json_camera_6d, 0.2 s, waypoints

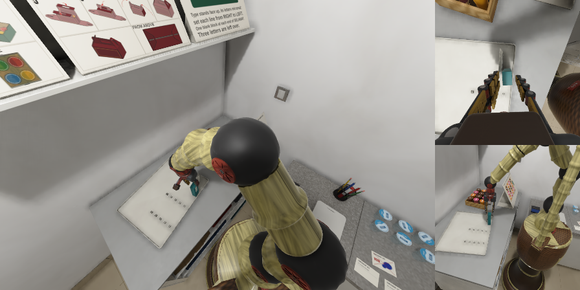R -141 214 833, 6 52 85, 91 31 -26, 40. Base. Camera 1752, 0 -66 -75
{"arm": {"position": [-0.141, 0.214, 0.833], "rotation": [0.399, -0.795, 0.457, 0.915, 0.311, -0.259], "gripper": 0.040}, "base": [0.000, 0.000, 0.000]}

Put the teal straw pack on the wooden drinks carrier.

{"arm": {"position": [-0.141, 0.225, 0.838], "rotation": [0.403, -0.790, 0.462, 0.913, 0.311, -0.264], "gripper": 0.040}, "base": [0.000, 0.000, 0.000]}
